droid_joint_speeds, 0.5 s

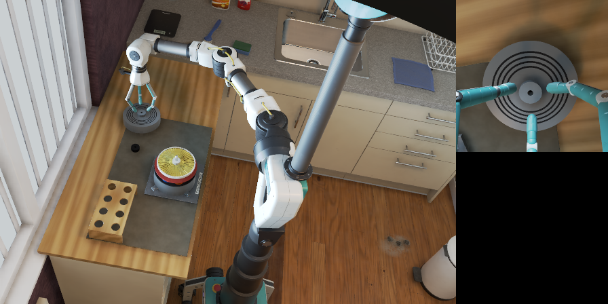R joints 79 74 -91 52 -82 83 -62, 485 -639 87, -5 9 -99, -77 -64 -2, 50, tips 0 -32 199, 27 15 200, -27 16 200. Torso joints 480. Base. Camera 387 828 1610, -14 -62 -77, -99 5 14

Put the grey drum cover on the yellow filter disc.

[-0.08, -0.01, -0.01, 0.01, 0.03, -0.09, 0.01, 0.71, 0.000, 0.000, 0.000, 0.000, 0.000, 0.000, 0.000, 0.000, 0.000, 0.000, 0.000, 0.000, 0.000]
